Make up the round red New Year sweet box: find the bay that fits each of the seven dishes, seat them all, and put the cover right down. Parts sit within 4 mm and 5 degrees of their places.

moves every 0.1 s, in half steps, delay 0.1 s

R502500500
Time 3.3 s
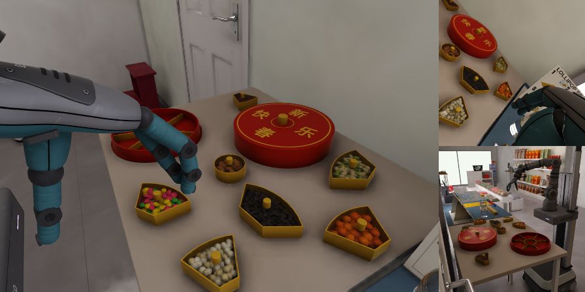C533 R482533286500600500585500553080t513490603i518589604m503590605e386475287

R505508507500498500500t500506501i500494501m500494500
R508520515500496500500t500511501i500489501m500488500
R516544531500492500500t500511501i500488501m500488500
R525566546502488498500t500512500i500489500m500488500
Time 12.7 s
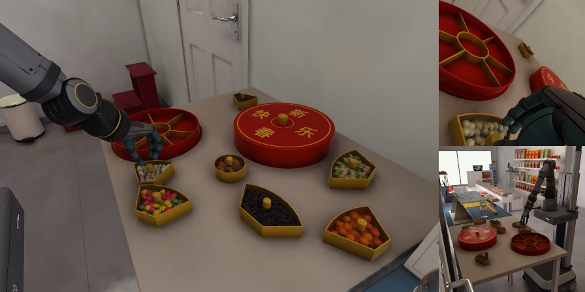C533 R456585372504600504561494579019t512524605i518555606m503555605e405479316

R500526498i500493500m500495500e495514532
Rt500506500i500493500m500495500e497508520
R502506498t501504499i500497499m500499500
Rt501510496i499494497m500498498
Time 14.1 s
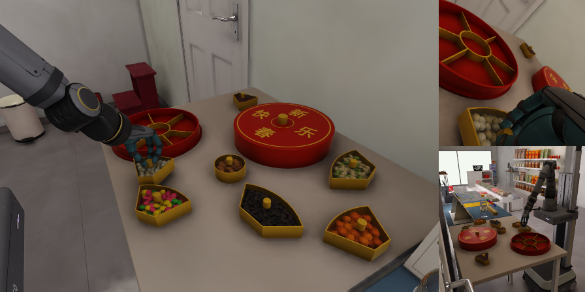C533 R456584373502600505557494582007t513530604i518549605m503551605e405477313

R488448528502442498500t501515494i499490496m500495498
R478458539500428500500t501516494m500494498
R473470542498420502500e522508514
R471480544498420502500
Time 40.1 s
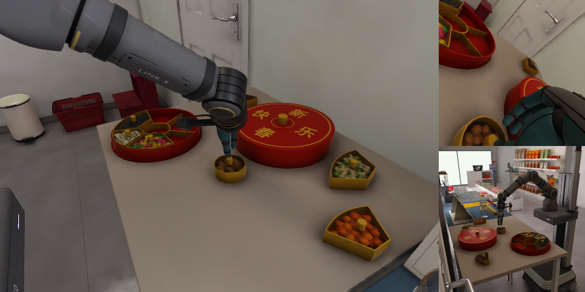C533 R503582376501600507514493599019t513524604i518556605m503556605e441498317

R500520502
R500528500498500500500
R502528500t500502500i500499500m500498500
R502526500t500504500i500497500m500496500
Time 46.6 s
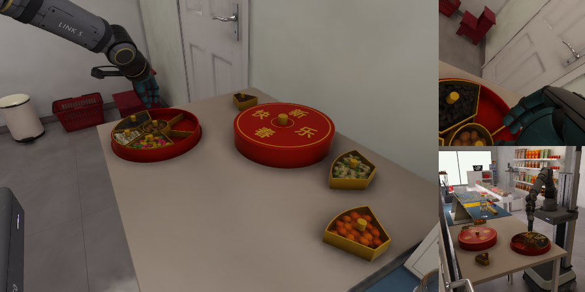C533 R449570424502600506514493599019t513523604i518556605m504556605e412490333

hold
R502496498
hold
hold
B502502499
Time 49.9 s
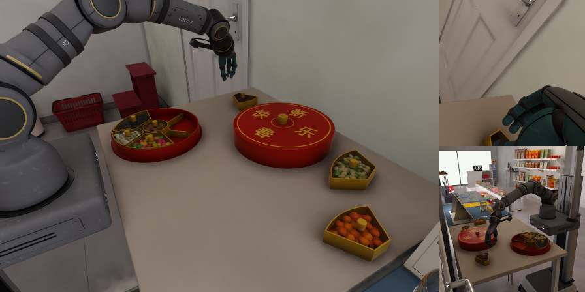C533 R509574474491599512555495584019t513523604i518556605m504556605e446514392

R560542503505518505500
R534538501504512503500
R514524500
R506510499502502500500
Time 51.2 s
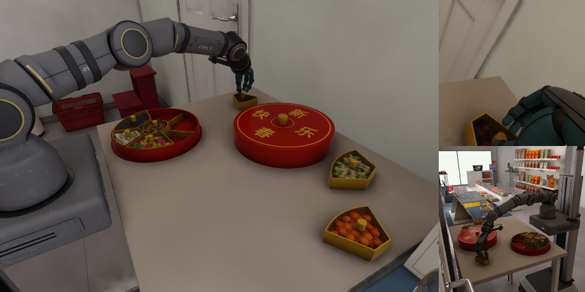C533 R517588474490598515562494578016t513525604i518554605m504553605e452529392

Rt500504500i500496500m500496500
R500504498t500504500i500496500m500496500
Rt500499500i500496500
Rt500499500i500499500m499500500
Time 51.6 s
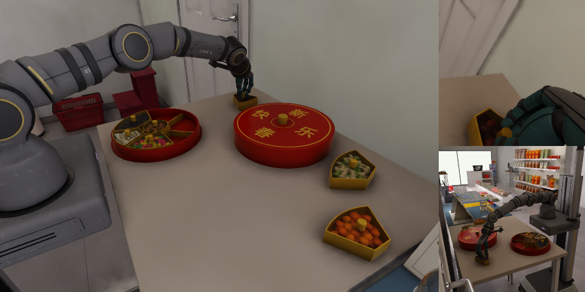C533 R517589474490598515562494578010t513527605i518550605m504550605e452529392

Rt500506498i499497499m500499499
Rt501514496i499495498m500497499
Rt501517494i499492497m501495498
R500498500t501511497i500495498m500497499
R500484500t501509497i500494498m500496498
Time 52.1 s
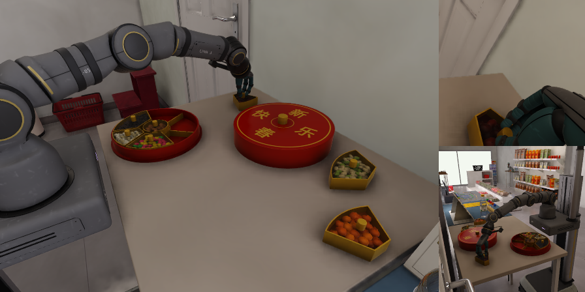C533 R517589474490598515562494578007t513529604i517550605m504550605e452529392

R500466498
R492438487500496500500
R482420473500494500500
R458422447502490500500
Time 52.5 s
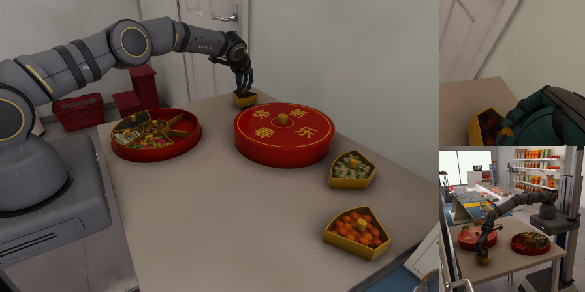C533 R517583473490598515561494579008t513529604i518550605m503549605e450521391

R437440422500486500500t500510497e457358449
R418466401500482500500t500512496i499493497e456364431
R411484391498480500500t501513495i499492497m501495498e462386419
R410496387500478502500t501514495i499491497e467406414
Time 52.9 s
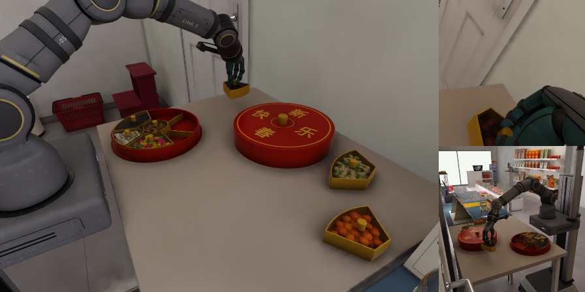C533 R505573459489598515554493584007t513529604i518549605m503549605e443496380

R410498387498476502500
R410500387500476502500
R410500389498476502500
R410502387500478502500
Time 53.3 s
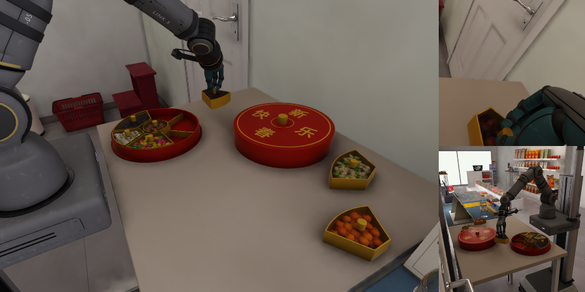C533 R488572439487598513542493591007t513530604i517549605m504550605e436483364

R412502389500480502500
R419508397500482502500
R429512410498486502500
R447520435498490502500
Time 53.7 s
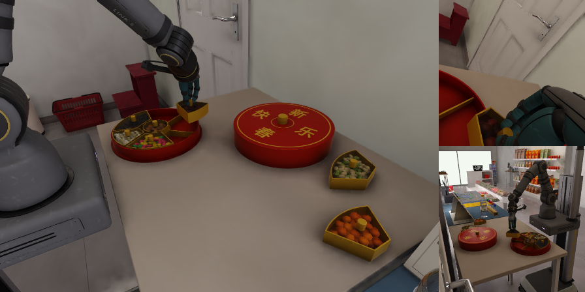C533 R473573420486598512530493595007t513530604i517549605m504550605e426477354

R468524459500494502500
R487520480
Rt500509497i500495498m500496498
hold
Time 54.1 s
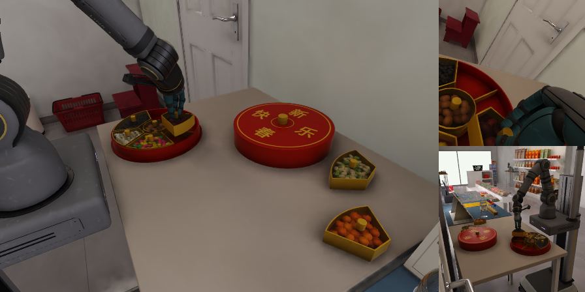C533 R467577413485598511527493596007t513530604i517549605m504550605e425476353

hold
Ri500494498
hold
hold
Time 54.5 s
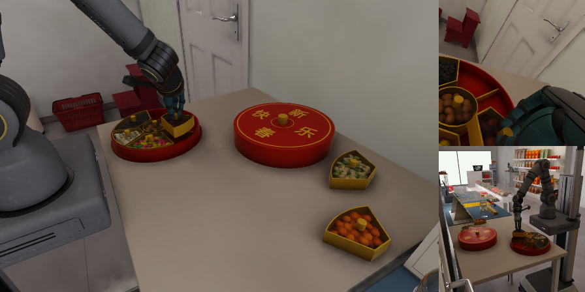C533 R467577413484598511527494596008t513529604i518550605m503550605e425476353

R502500500
hold
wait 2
R498506500499500494500
R494512499497502491500
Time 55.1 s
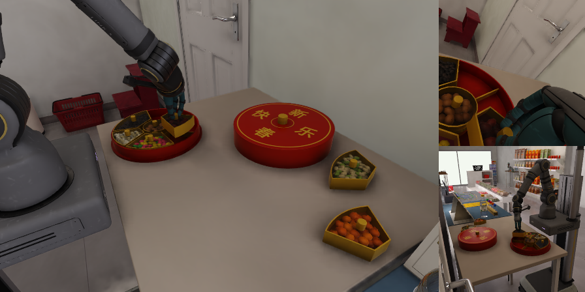C533 R467577413485598511527493596008t513529604i518550605m503550605e425476353

R494522499497502491500
R498526498
R502526498
R505520497
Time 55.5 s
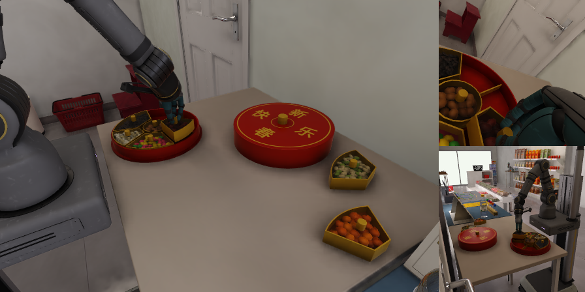C533 R466582413489599510527494596008t513529604i518550605m503550605e427477354

R502518498
R502518498
R502518500
R502518500t500506498i499496498m500497498
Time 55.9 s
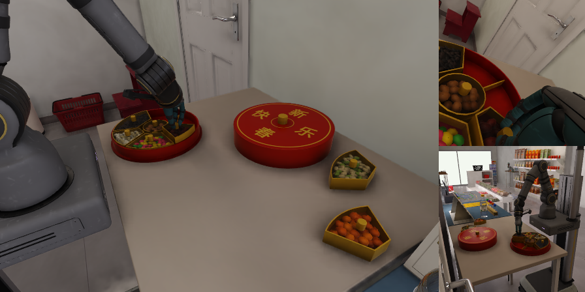C533 R466585413489599510528494596008t513529604i518550605m503550605e430478355

R500516500t500502500i500499500m500499500
R500514498t500499500i500501500m500501500
R500508498t500499500i500501500
Rt500499500i500502500m500502500
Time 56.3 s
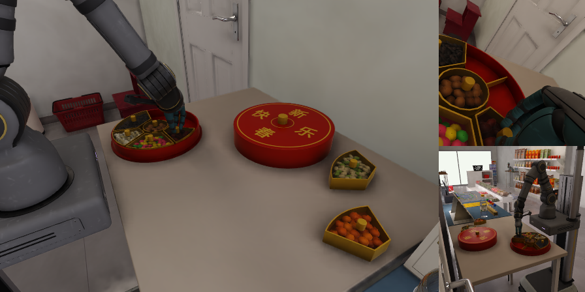C533 R466588412489599510528494596011t513528604i518551605m503551605e432479356

Rt500498500i500503500m500503500
R502500500t500497500i500503500m500503500
Rm500503500
R502496500t500498500
R500478500i500501500
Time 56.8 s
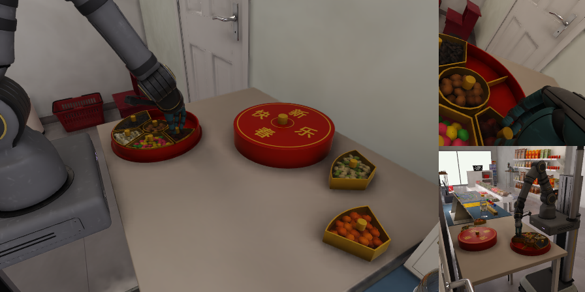C533 R466588413489599510528494596017t512525604i518554605m503554605e432479356

R504460499t500499500
R522452489500502500500
R548456479500506500500
R584470466498514498500
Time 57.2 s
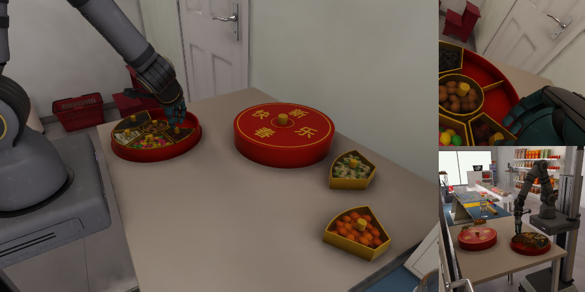C533 R468581412489599510528493596018t512524604i518555605m503555605e427477353

R612484454498518498500t500499500
R629494447499524496500
R636498442499526496500
R636500442497530495500
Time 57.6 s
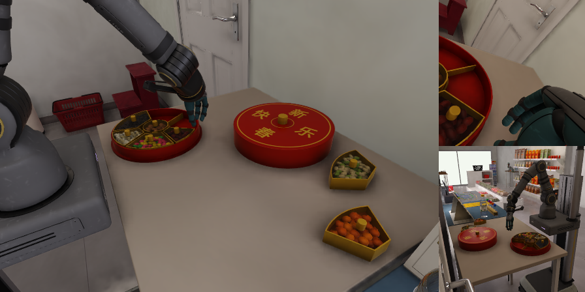C533 R488579404492599510539494592019t512523604i518555605m503555605e434479353

R636500444497532495500
R638500444497532493500
R638500444497532493500
R638500442497534493500
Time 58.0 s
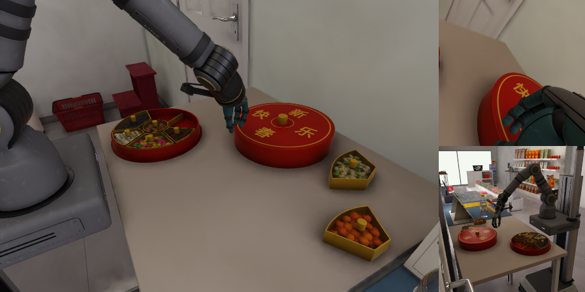C533 R513579393496599509556494583019t512523604i518555605m503555605e445485354

R636500444497534495500
R636500444495532495500
R638500446495532495500e562566518
R638500446495530495500e564578516
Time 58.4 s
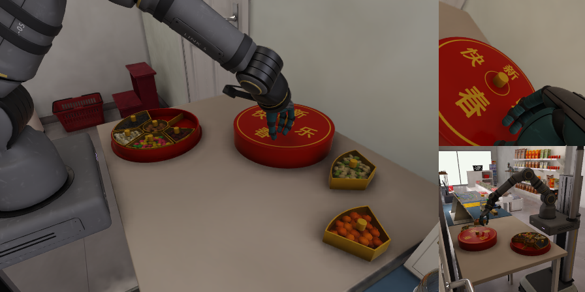C533 R538579383500600507571495570019t512523604i518555605m503555605e456495356

R635502448497528495500e566592508
R627504449497524495500e565602496
R614508455499520496500e561614485
R584514468499514496500
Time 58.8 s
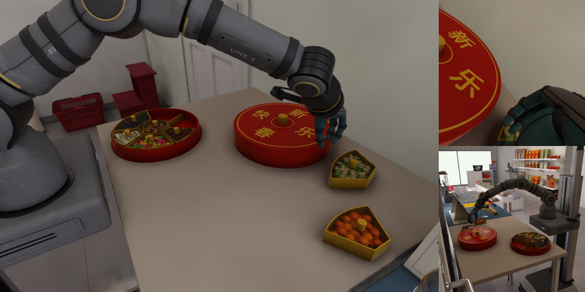C533 R562579373503600504582496557019t512523604i518555605m503555605e468513356

R553518482
R526512492
R511506496500502498500
hold
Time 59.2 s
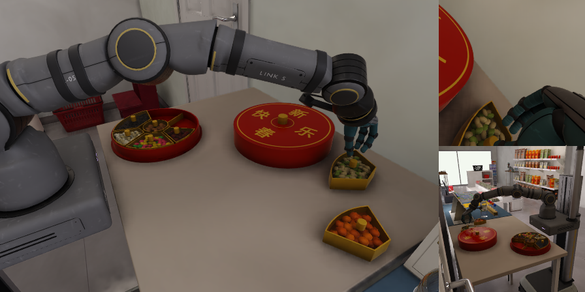C533 R572582369504600503584495553019t512523604i518555605m503555605e472524353

hold
hold
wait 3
R498498502
hold
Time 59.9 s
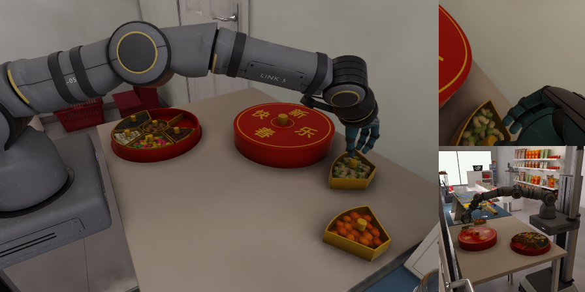C533 R572582369504600503585495553019t512523604i518555605m503555605e472524353

hold
hold
hold
R500510498
R501520496
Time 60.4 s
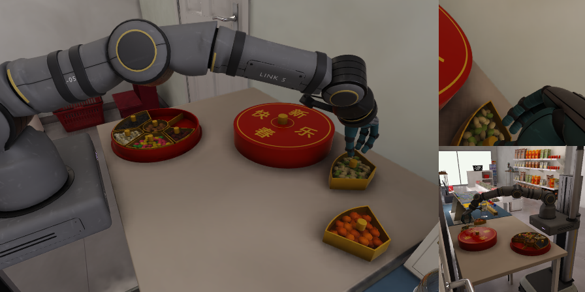C533 R572582370504600503585495553019t512523604i518555605m503555605e472523353

R501528496
R500530498t500502500i500498500m500497500
R500526500t500504500i500496500m500495500
R500522500m500495500
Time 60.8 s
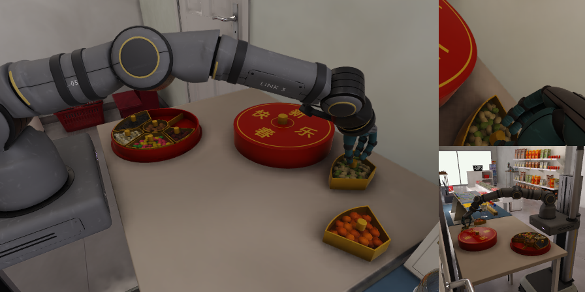C533 R572588369504600503585495553016t512525604i518553605m503553605e472526353

R498514500t500504500i500496500m500495500
Rt500504500i500496500m500495500
Rt500499500i500499500m500495500
Rt501502499i499499499m500499499
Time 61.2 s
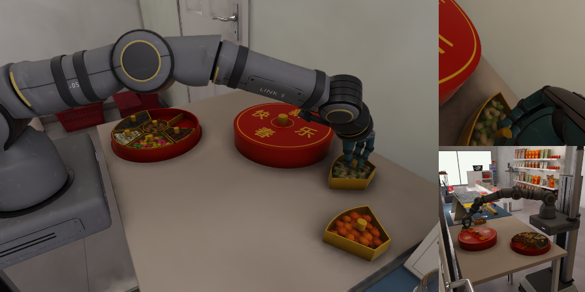C533 R571589369504600503585495553010t512526605i518550605m503548606e472526353

Rt501509497i499495498m500498498
Rt501513496i499494498
Rt501511497
R502496498i500494498m501497499
R502482498
R500462500
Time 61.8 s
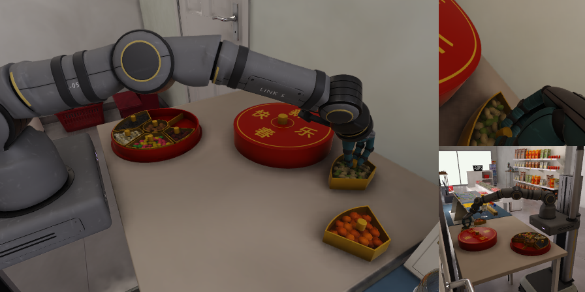C533 R572589369504600503585495553008t513529604i518550605m504549605e473527353

R493428505500508498500
R482404511500518500500
R453400529500532500500t501511496i499492497m500495498
R422416547500544500500t501514495i499491496
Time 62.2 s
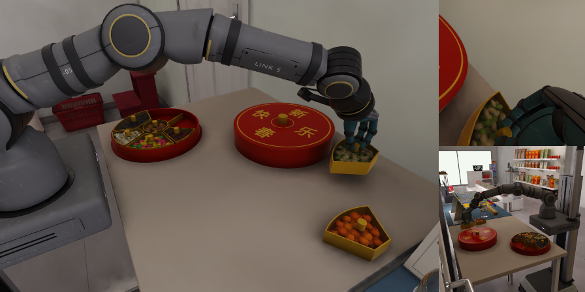C533 R569574371505600503589494544008t512529604i518550605m504548605e467513358

R393446567500556500500
R377474576500562502500i499491497m500495497e373420616
R369494579500568502500t502514495
R369500579500572502500
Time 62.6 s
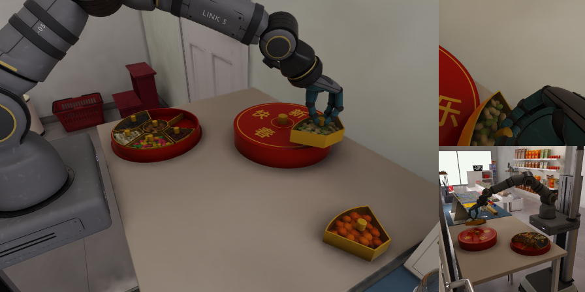C533 R548568384505600501599495509007t512529604i517550605m503548605e446496377

R369498579498576500500
R370496581498580500500
R370492583498582500500
R370494583498582500500e385600578
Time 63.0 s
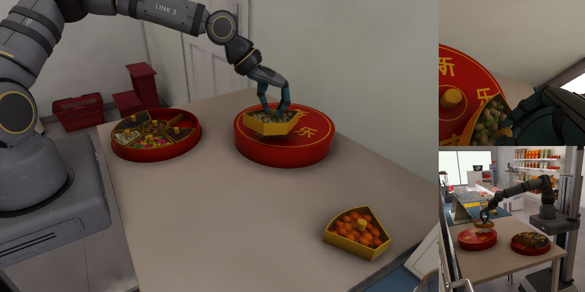C533 R524568398504600499592496462007t512529604i517550605m503548605e420506399

R370496583498580500500
R370498581498578500500
R370498581498576502500
R368500581498574502500
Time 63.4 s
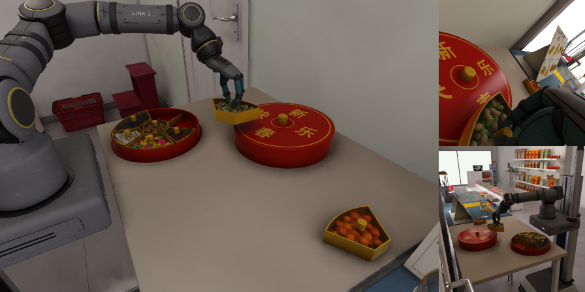C533 R500567413504600497564495423007t512529604i517550605m503548605e406519406

R368502581498570502500
R371506579498564502500e489530506
R386520570500556502500e499530508
R406538559500546502500
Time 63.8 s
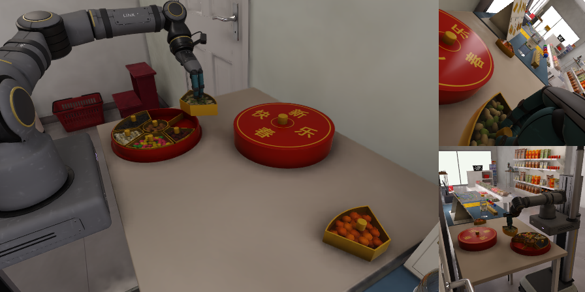C533 R477568427503600496528495404007t512529604i517550605m503548605e403524407

R437548539500532502500
R466548521500520502500
R487534506
R498516500500504502500
